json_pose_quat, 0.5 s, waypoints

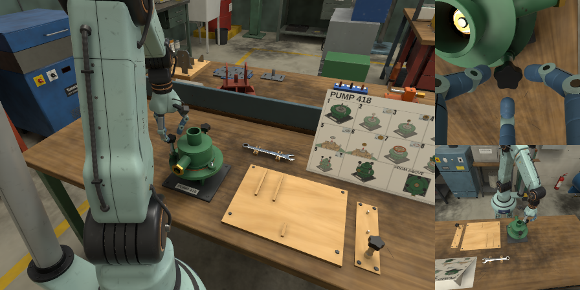R 344 178 183, 0 0 -100, -69 72 0, 43, tips 0 -29 146, 25 15 147, -26 15 147. Base. Camera -199 -261 653, 71 35 -61, 43 -90 -2
{"arm": {"position": [0.344, 0.178, 0.183], "rotation": [0.001, -0.372, 0.928, 0.000], "gripper": 0.043, "thumb": [0.000, -0.029, 0.146], "index": [0.025, 0.015, 0.147], "middle": [-0.026, 0.015, 0.147]}, "base": [0.000, 0.000, 0.000]}

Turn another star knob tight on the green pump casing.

{"arm": {"position": [0.344, 0.178, 0.168], "rotation": [0.001, -0.794, 0.608, 0.000]}}
